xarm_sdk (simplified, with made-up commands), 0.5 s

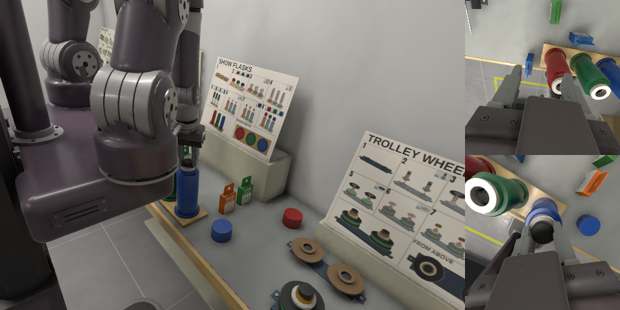R 289 9 213, 16 13 -98, 64 -77 0, 34. L 355 280 272, -1 0 -100, 0 -100 0, 62. Base. Camera -94 -564 598, 63 63 -46, 74 -66 10
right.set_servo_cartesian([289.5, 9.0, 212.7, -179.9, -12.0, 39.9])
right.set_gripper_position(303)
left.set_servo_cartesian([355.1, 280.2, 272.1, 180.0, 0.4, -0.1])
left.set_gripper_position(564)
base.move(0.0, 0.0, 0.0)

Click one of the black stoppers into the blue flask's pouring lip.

right.set_servo_cartesian([288.9, 7.8, 206.1, -179.9, -11.8, 39.9])
right.set_gripper_position(218)
left.set_servo_cartesian([354.6, 280.0, 272.2, 180.0, 0.4, -0.1])
